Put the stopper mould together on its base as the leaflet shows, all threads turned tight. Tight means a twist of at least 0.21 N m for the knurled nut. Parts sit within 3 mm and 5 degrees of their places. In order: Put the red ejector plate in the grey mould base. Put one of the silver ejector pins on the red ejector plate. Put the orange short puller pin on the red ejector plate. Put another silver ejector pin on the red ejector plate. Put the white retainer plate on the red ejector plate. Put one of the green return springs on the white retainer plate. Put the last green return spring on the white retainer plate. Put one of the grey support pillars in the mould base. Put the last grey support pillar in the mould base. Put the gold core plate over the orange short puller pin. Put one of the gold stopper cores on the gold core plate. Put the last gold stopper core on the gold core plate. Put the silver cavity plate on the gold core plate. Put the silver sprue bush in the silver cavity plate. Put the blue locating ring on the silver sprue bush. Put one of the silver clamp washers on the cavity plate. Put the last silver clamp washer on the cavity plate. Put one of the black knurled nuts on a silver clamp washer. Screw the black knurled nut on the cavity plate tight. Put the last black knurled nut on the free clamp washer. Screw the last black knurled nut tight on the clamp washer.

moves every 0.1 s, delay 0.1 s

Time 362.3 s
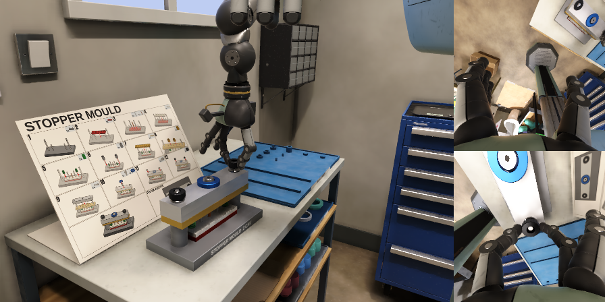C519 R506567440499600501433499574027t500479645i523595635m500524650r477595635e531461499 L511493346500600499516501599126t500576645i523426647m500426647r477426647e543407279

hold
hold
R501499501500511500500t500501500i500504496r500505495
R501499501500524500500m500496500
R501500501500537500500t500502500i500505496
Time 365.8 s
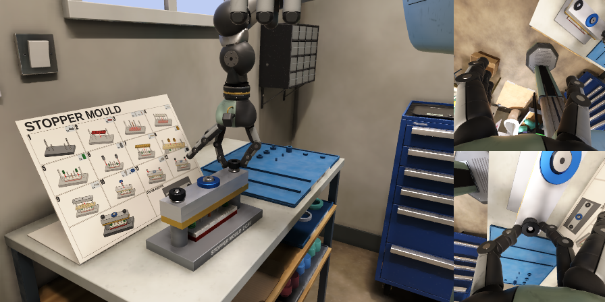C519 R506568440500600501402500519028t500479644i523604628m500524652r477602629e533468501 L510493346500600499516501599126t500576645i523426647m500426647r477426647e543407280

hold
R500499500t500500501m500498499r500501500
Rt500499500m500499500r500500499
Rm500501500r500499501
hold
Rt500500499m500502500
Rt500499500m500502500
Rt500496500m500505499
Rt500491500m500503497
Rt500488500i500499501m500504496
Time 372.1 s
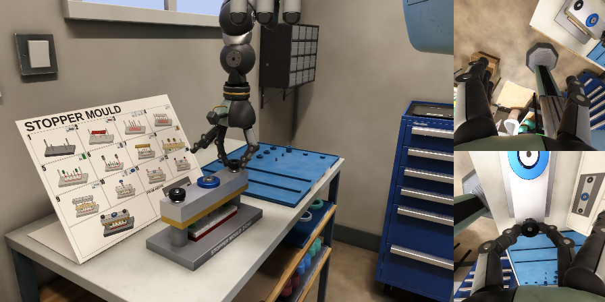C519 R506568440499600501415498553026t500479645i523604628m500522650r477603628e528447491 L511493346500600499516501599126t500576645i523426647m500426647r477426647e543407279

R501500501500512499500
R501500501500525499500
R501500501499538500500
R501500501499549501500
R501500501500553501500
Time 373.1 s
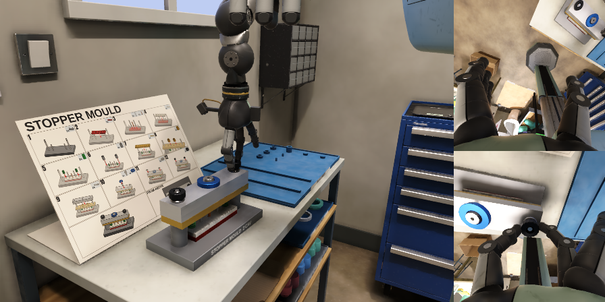C519 R506568440500600502554499584026t500479645i523604628m500522650r477603628e530458497 L510493346500600499516501599126t500576645i523426647m500426647r477426647e543407279

R502500501500554501500e502511503
R503500501499553500500
R502500500499554501500t500501499
R502500500500554501500e502510502
R502500500499554501500t500503498
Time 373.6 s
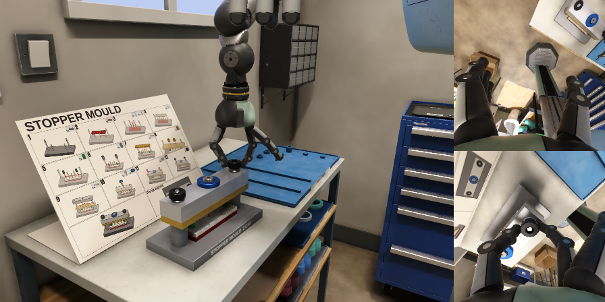C519 R506568440499600502600501497027t500476646i523604628m500520650r477603628e532464499 L510493346500600499516501599126t500576645i523426647m500426647r477426647e543407279

R501499500499554501500t500506497
R500499500499554500500t500509496e501505501
R500500501500554500500t500512496e498496498
R500499501500554501500
R501499500500554501500e500502500
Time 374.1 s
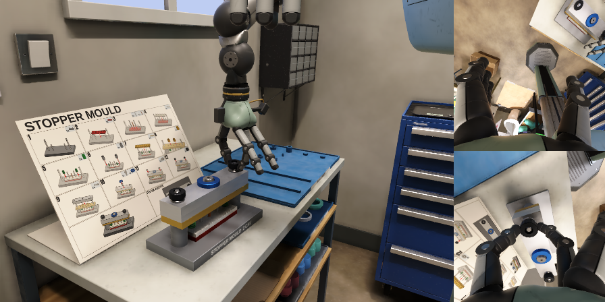C519 R506568440500600502549502413026t500477645i523604628m500521650r477603628e533467500 L510493346500600499516501599126t500576645i523426647m500426647r477426647e543406280

R501499500499554501500e499498499
R501499500500553501500
R501499500500554500500t500503501e500501500
R501499500499554500500t500504501e498497497
R501499500500554501500t500506501
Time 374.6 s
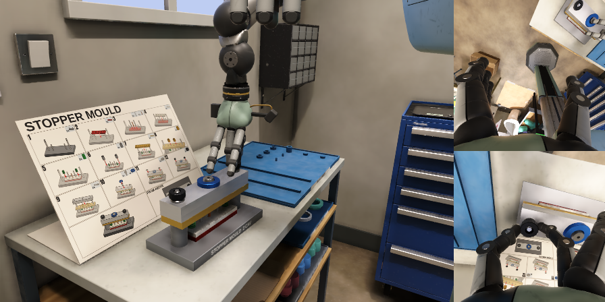C519 R506568440500600501450501413027t500476646i523604628m500520650r477603628e533466500 L510493346500600499516501599126t500576645i523426647m500426647r477426647e543407279

R502499501500554501500t500509499e500504499
R502500501499554500500t500511497e499497499
R502500501499553500500t500512495
R501500501500545501500e501504501
R501499500500535501500
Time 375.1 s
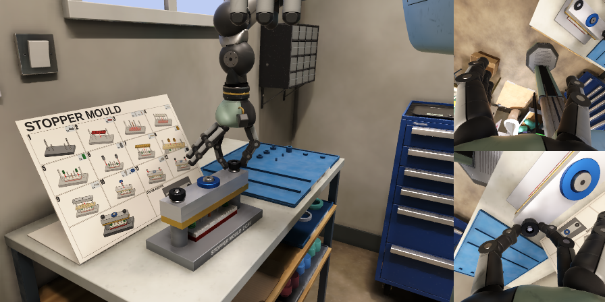C519 R506568440499600501400499493026t500479646i523604628m500522651r477603628e533467501 L511493346500600499516501599126t500576645i523426647m500426647r477426647e543407279

R501499500500519500500
hold
R500499501500501500500
hold
Rt500500499m500491498
Rt500501500m500497499
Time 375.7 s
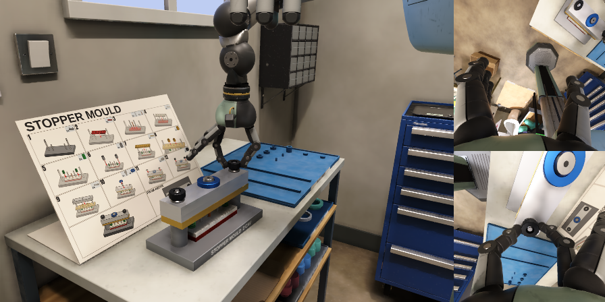C519 R506568440499600502401499510026t500478645i523604628m500522651r477603628e533468501 L511493346500600499516501599126t500576645i523426647m500426647r477426647e543407279

Rt500501500m500501500
Rt500501500
R502499500500498500500t500501500m500502500
R501499500500488500500t500500499
R501499500500476500500t500498499m500503499
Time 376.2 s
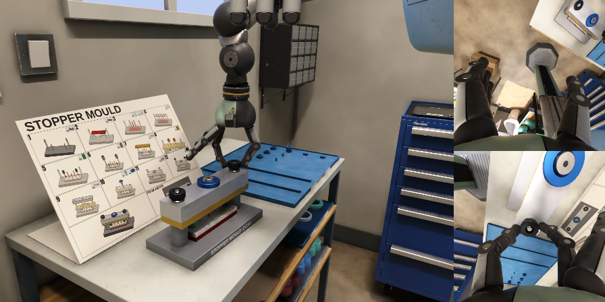C519 R506568440499600502400499507030t500476646i523604628m500524651r477603628e533468500 L510493346500600499516501599126t500576645i523426647m500426647r477426647e543407279

R501500501500463500500t500494499m500505498e497491497
R501500501500452500500t500490499i500499501m500506497r500500501
R501499500501447500500t500489500m500506498
R502499500501445499500t500494500m500503498
R502499500500446499500t500499500m500500499e496488495
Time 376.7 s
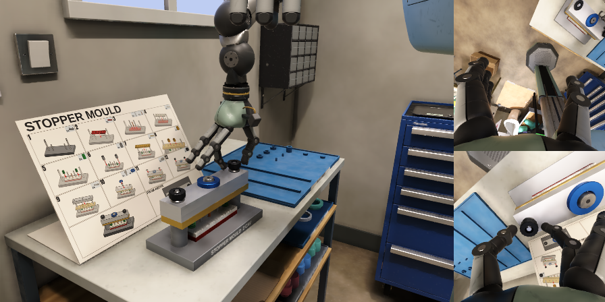C519 R506568440499600502427501431046t500467645i523603629m500530648r477604628e532463499 L510493346500600499516501599126t500576645i523426647m500426647r477426647e543407279

R501499500500446500500t500502500
R501499500501446500500t500503500
R502499500501447499500t500503500
R501499501500447499500e497489495
R501500500500446500500
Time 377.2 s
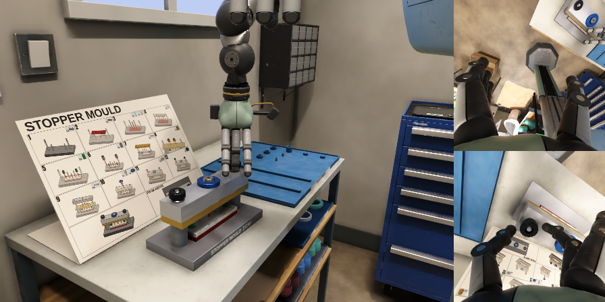C519 R506568440500600502521502402044t500468645i523603629m500530647r477603629e530457497 L510493346500600499516501599126t500576645i523426647m500426647r477426647e543407279

R501499500500445500500e496486492
R502499500500446500500
R501499500500447500500
R501500501501446500500e498495496
R501499501501446500500e499500498
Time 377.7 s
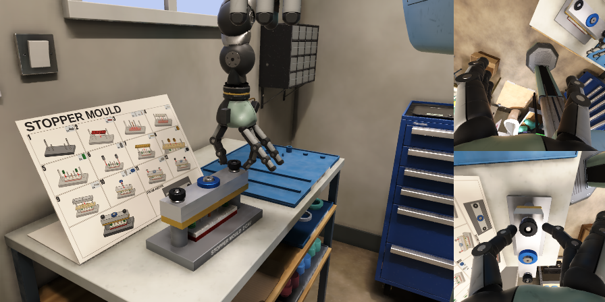C519 R506568440499600501595501468043t500469645i523603629m500530647r477603629e529451494 L510493346500600499516501599126t500576645i523426647m500426647r477426647e543407279

R501499500500446500500
R501500501500447499500e500501500
R501499501501446500500e500503500
R501499500501446500500e500504501
R501499500500446500500
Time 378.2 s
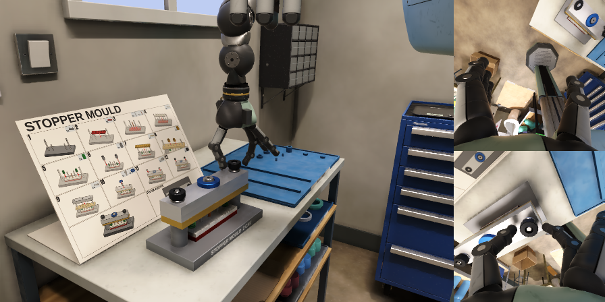C519 R506568440499600502576499565043t500469645i523603629m500530647r477603629e529452494 L510493346500600499516501599126t500576645i523426647m500426647r477426647e543407279

R502500501500446499500e500502500
R501499500500446500500
R501499500500446500500e500502500
R501499500501446500500e499502499
R502500501501446500500
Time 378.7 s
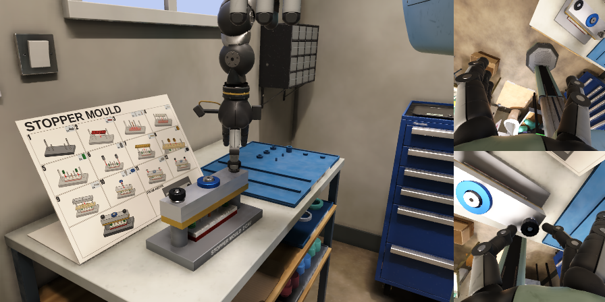C519 R506568440499600501483499599043t500469645i523603629m500530647r477603629e529451494 L510493346500600499516501599126t500576645i523426647m500426647r477426647e543407279

R502500501500447500500
R501499500500455499500
R501499500500466500500
R501500501500481500500
R501499501500494500500
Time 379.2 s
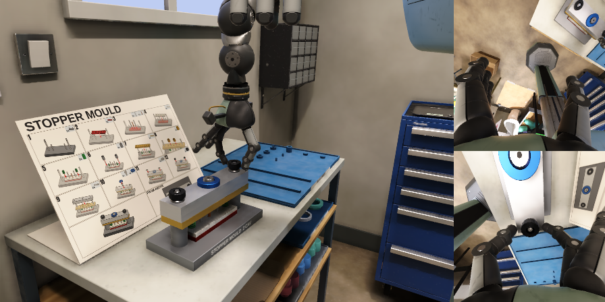C519 R506568440499600501417499555043t500469645i523603629m500530647r477603629e528448492 L510493346500600499516501599126t500576645i523426647m500426647r477426647e543406279

hold
hold
R501499500t500509500i500501499m500492500r500501499
Rt500510500m500492502
Rm500491502
Rm500490500
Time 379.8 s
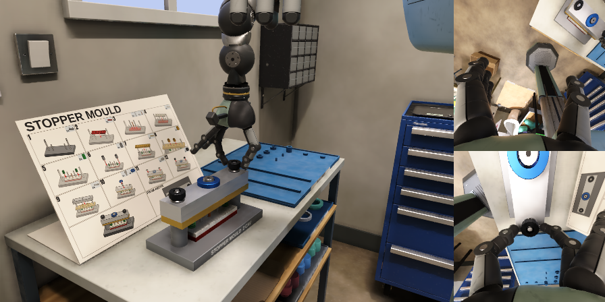C519 R506568440499600501416499554030t500476645i523603628m500524648r477604628e528447492 L510493346500600499516501599126t500576645i523426647m500426647r477426647e543406279

Rt500503500m500488499
Rt500504500m500487498
Rt500506499
Rt500508498
Rt500509497
Rt500510496
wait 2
R501500501500511500500
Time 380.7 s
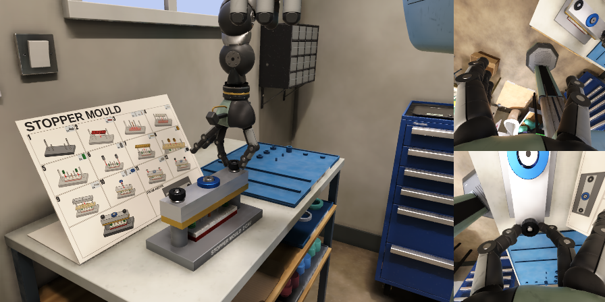C519 R506568440499600501416499554026t500478645i523604628m500522650r477604628e528447491 L510493346500600499516501599126t500576645i523426647m500426647r477426647e543406279

R501500501500524500500
R501500501499538500500
R501500501499549500500
R501500501500554500500e502511506
R502500501500553501500
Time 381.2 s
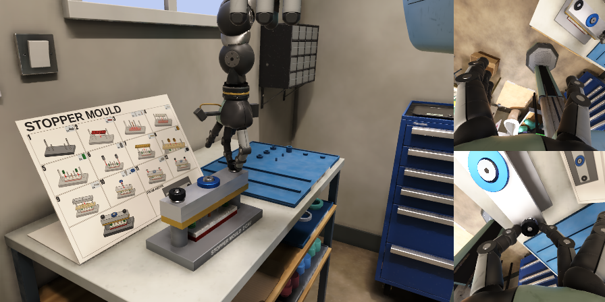C519 R506568440500600502475498597026t500478645i523604628m500522650r477604628e529452494 L510493346500600499516501599126t500576645i523426647m500426647r477426647e543407279

R502499501499554501500
R502500501499554500500t500501500
R502500501499554500500e501511504
R502499500499554501500t500503500
R501499499499554501500t500506499
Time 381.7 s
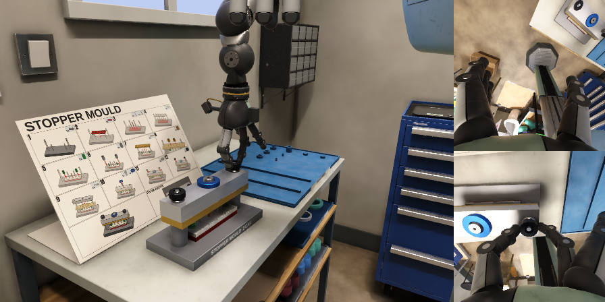C519 R506568440499600502570499571027t500476646i523604628m500520650r477604628e531459498 L510493346500600499516501599126t500576645i523426647m500426647r477426647e543407279

R501500499499554500500t500509497
R501500500500554500500t500512496e501510501
R501500500500554500500
R501499500500554501500t500503499
R501499500499554501500t500504499
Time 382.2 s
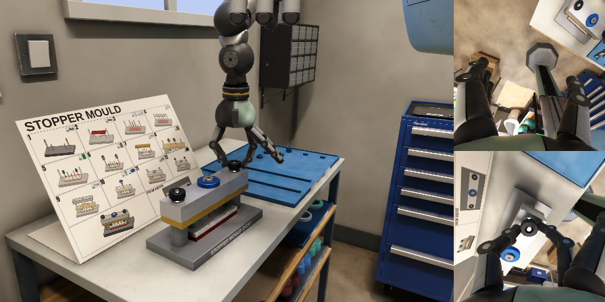C519 R506568440500600502597501476026t500477645i523604628m500521650r477604628e532465500 L510493346500600499516501599126t500576645i523426647m500426647r477426647e543407279

R501500500499554501500t500506498e502509501
R501499501500554501500t500509497e499497499
R501499500500553501500t500511496e498498497
R501499500500554500500t500513496
R501499501499554500500e499497499
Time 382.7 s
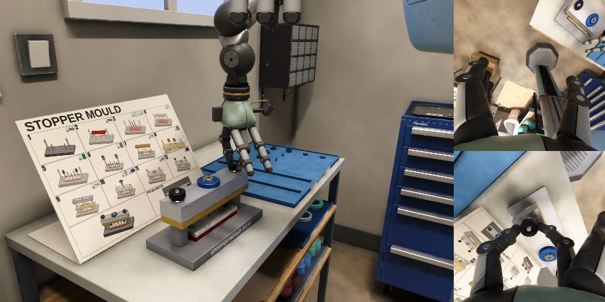C519 R506568440500600502530502404026t500477645i523604628m500521650r477604628e533468500 L510493346500600499516501599126t500576645i523426647m500426647r477426647e543406279

R501499501499554501500
R501499500500554501500e500501500
R501499500500554501500e498498497
R501499500500554501500e498499497
R501499500499554500500e500501500
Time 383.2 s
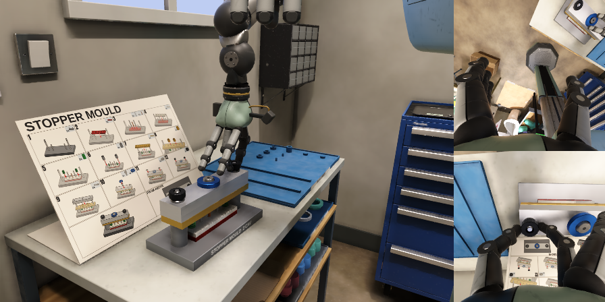C519 R506568440499600502433501426026t500478645i523604628m500522650r477604628e533466500 L511493346500600499516501599126t500576645i523426647m500426647r477426647e543407279

R501499500499554500500e499498499
R501499500500552500500
R501499500500545500500e500505499
R501499500500535501500
R501499500500520501500
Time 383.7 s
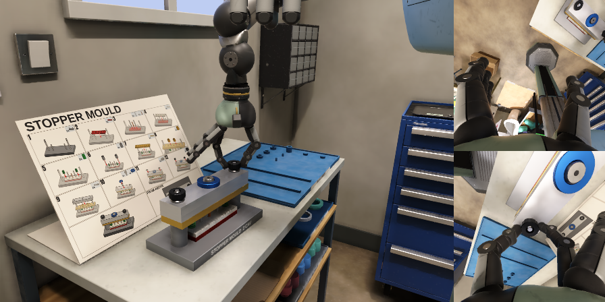C519 R506568440499600502400499504026t500478645i523604628m500522650r477604628e533468501 L510493346500600499516501599126t500576645i523426647m500426647r477426647e543407279

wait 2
Rt500501500m500491498
Rt500501500m500497499
R501499501t500500499m500501500
R501499501500498499500t500500499
R501499501500489499500m500501500
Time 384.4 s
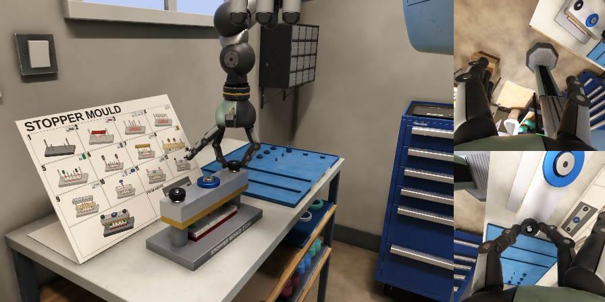C519 R506568440499600501400499510029t500477645i523604628m500523651r477604628e533468501 L510493346500600499516501599126t500576645i523426647m500426647r477426647e543407279

R501499500500476500500t500499500m500501500
R502499500500462500500t500498500m500503500e497491497
R502500500501452500500t500494500m500505498
R501500500501447500500t500491500i500499501m500506497r500499501
R501499500500446499500t500491500m500506497e497490496
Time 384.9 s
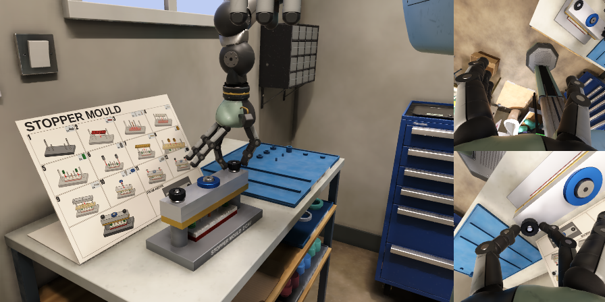C519 R506568440499600502415500448036t500473645i523604628m500526649r477604628e532464499 L510493346500600499516501599126t500576645i523426647m500426647r477426647e543407279

R501499500500446499500t500495500m500503498
R501499501500445500500t500498500m500500499
R501500501500446500500t500501500e496489495
R501499500500446500500t500502500
R502499500501446500500
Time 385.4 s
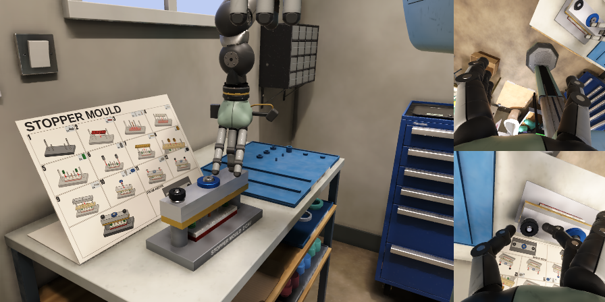C519 R506568440499600501501501400045t500467645i523603629m500530647r477603629e530458497 L510493346500600499516501599126t500576645i523426647m500426647r477426647e543407279

R502499500501446500500t500502500e496488493
R501499500500446499500
R501499501500445499500
R501499501500446500500e497487493
R501499500500447500500e498496495
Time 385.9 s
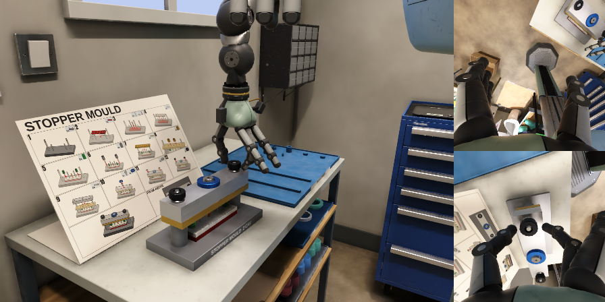C519 R506568440500600501587501450043t500469645i523603629m500530647r477603629e529451494 L510493346500600499516501599126t500576645i523426647m500426647r477426647e543407279

R501499500501446500500
R502500501501446500500e500501501
R501499500500446500500e500503500
R501500500500447500500
R501499501500446500500e500500500
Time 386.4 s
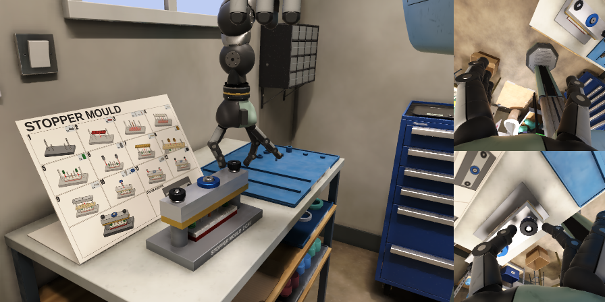C519 R506568440499600501587500548043t500469645i523603629m500530647r477603629e528451493 L510493346500600499516501599126t500576645i523426647m500426647r477426647e543407279

R501499501501446500500
R501500501501446500500e500502501
R501499500500446499500
R502499500500446499500e500502500
R501499500500446500500e500502500
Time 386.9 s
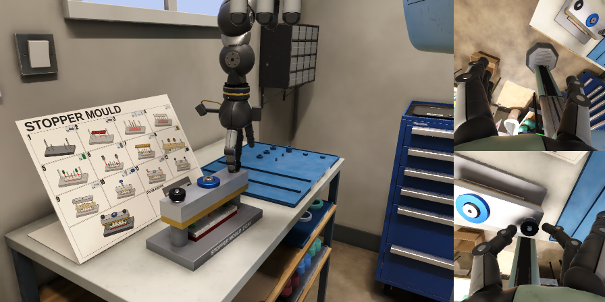C519 R506568440500600501503499600043t500469645i523603629m500530647r477603629e528451494 L510493346500600499516501599126t500576645i523426647m500426647r477426647e543406279

R502500501501446500500
R501499501501448500500
R501499500500455500500
R501499500500466500500
R501499500500481500500
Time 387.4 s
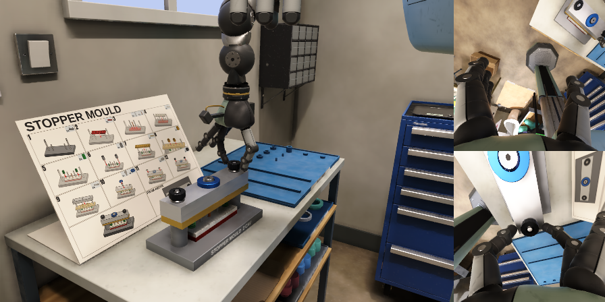C519 R506568440499600502421498562043t500469645i523603629m500530647r477603629e528447491 L510493346500600499516501599126t500576645i523426647m500426647r477426647e543407279

hold
R502500501
hold
R501500501500500500500
hold
Rt500510500i500501499m500490501r500501499
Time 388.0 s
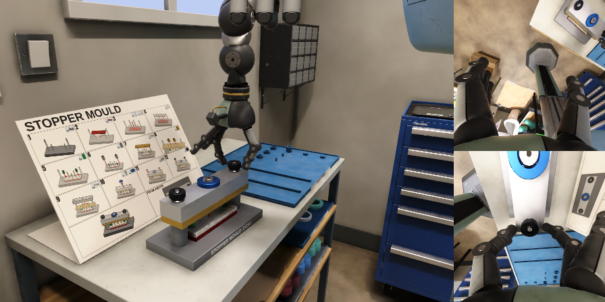C519 R506568440499600502415499553043t500469645i523603629m500530647r477603629e527447491 L510493346500600499516501599126t500576645i523426647m500426647r477426647e543407279

R502499500m500492502
Rm500491501
Rm500489500
Rm500488499
Rt500504499m500487498
Rt500506498
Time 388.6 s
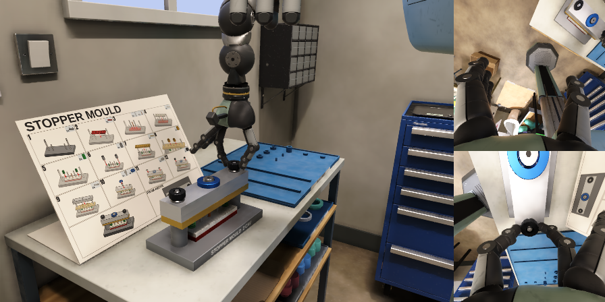C519 R506568440499600502415498553026t500478645i523604628m500521650r477604628e527447491 L510493346500600499516501599126t500576645i523426647m500426647r477426647e543407279

Rt500508497
Rt500509496
Rt500510496
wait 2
R501499501500511500500
R501499501499525500500
R501500501499539500500
R501499501499549500500
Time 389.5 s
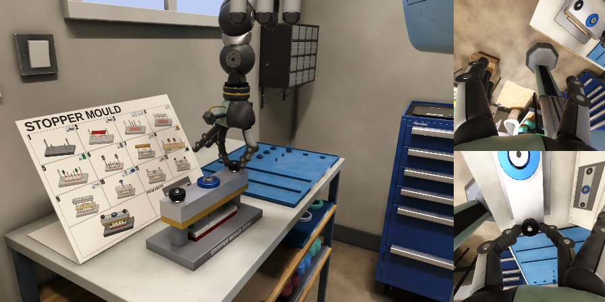C519 R506568440499600501432498573026t500478645i523604628m500522650r477604628e528449493 L510493346500600499516501599126t500576645i523426647m500426647r477426647e543407279

R502499501499552500500
R502500501500554500500
R502500501500554500500e502511504 Le498500503
R502499501499553501500
R502499501499553501500
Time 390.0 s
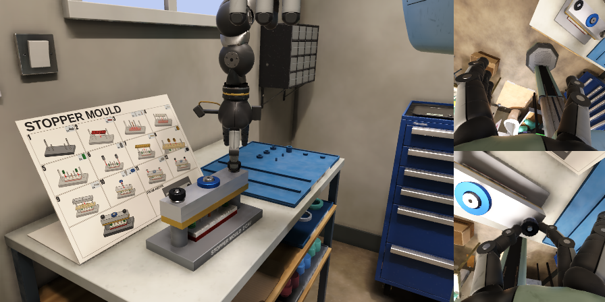C519 R506568440499600502525498597026t500478645i523604628m500522650r477604628e530456496 L510493346500600499516501599126t500576645i523426647m500426647r477426647e543407279

R502499501499554500500
R502499500499554500500
R502499500500554501500e502509503
R502499500500554501500
R502499500499554501500t500502500
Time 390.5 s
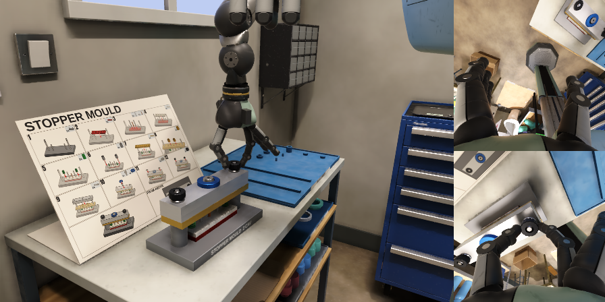C519 R506568440499600502596500528026t500478645i523604628m500521650r477604628e531462499 L510493346500600499516501599126t500576645i523426647m500426647r477426647e543406279

R502499500499554501500t500503501
R501499500499554500500t500505500e502508502
R500499501499554501500t500509499
R500499501500554501500t500512497e499498499
R501500501500554500500t500514496
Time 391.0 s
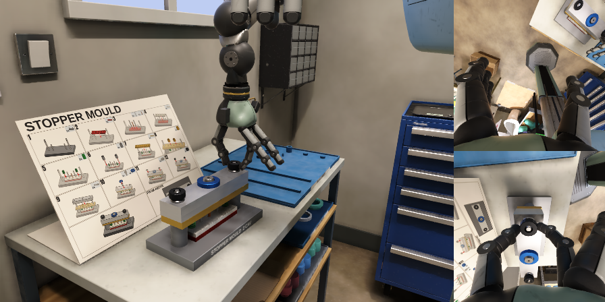C519 R506568440499600501573502432026t500477646i523604628m500520650r477604628e533466500 L511493346500600499516501599126t500576645i523426647m500426647r477426647e543407279

R501499500499554500500e500504499
R502499500499554501500e499497499
R502499500500553501500t500501498
R501499500500554500500t500502497e500505499
R501499500499554500500t500503496e499499498
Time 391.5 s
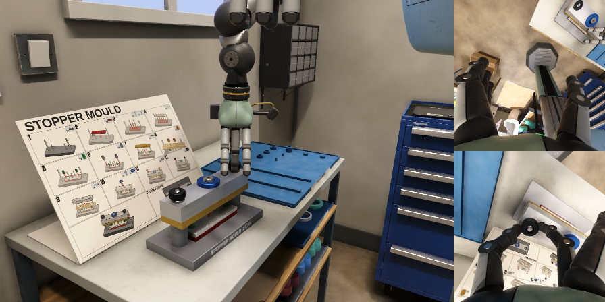C519 R506568440499600502480501402027t500477646i523604628m500522650r477604628e533467500 L510493346500600499516501599126t500576645i523426647m500426647r477426647e543407279

R501499501500554501500t500505496e499497499
R501499501500554501500t500508496
R502499501499555501500t500510497e499500498
R502499501499553500500e499494500
R501499501500544500500
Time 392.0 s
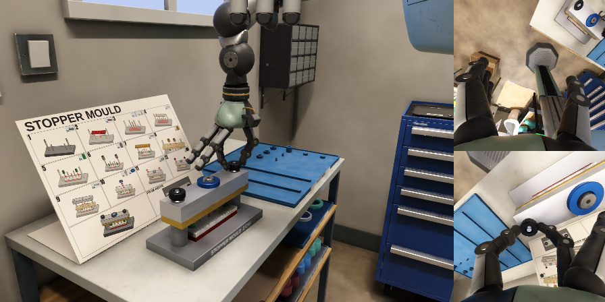C519 R506568440499600501405500468026t500477643i523604628m500521650r477604628e533466500 L510493346500600499516501599126t500576645i523426647m500426647r477426647e543407279

R501498501500534500500
R501499501500519500500t500502503
R501499501500506500500t500503503
R502499501500501500500t500505503
Rt500508501
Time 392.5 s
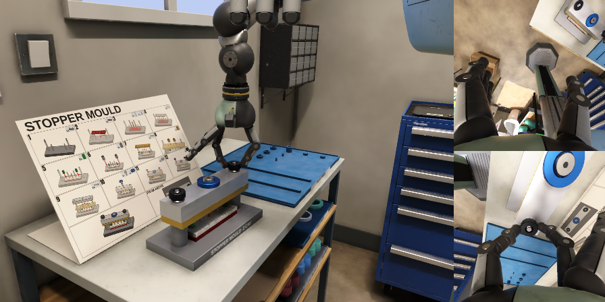C519 R506568440499600501400499509027t500476647i523604628m500521650r477604628e533468501 L510493346500600499516501599126t500576645i523426647m500426647r477426647e543407279

Rt500510498
Rt500508498m500491498
Rt500502499m500497499
Rt500498500m500499500
Rm500499500
R501500501500498500500t500498500m500500499
R501499500500488500500t500498500
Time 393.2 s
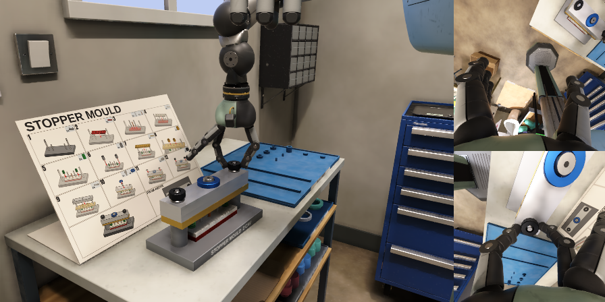C519 R506568440500600501400499509029t500476648i523604628m500523651r477604628e533468501 L510493346500600499516501599126t500576645i523426647m500426647r477426647e543407280

R501499500500476500500t500496499m500502499
R501499500500463500500t500496499m500505498e497491497
R501499500500452500500t500496498i500499501m500504497r500499501
R501499500500447500500t500495498m500504497
R502499500500446500500t500495498m500504498
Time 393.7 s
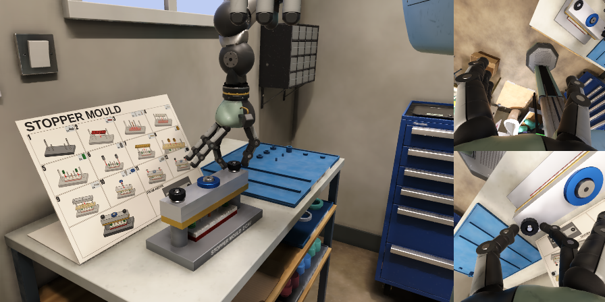C519 R506568440499600501415500447037t500472646i523603628m500527648r477604628e532464500 L510493346500600499516501599126t500576645i523426647m500426647r477426647e543407280

R501499500501446500500t500497499m500503499e495488493
R501500500501446500500t500500499m500501500
R501499500500446500500
R502499500500447499500e496489496
R501499500501447500500
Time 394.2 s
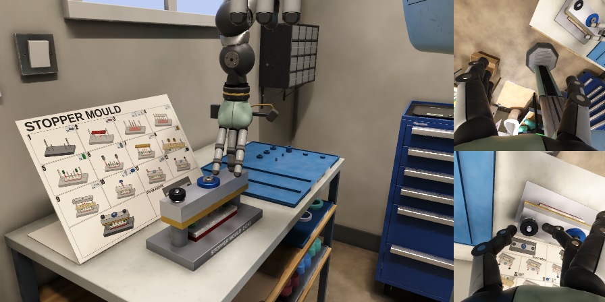C519 R506568440499600501502501400043t500469645i523603629m500530647r477603629e530458497 L510493346500600499516501599126t500576645i523426647m500426647r477426647e543406279

R501499500501446500500
R501499500500446500500e497486494
R501499501500446499500
R501499501501446500500
R501499500501447500500e499497499
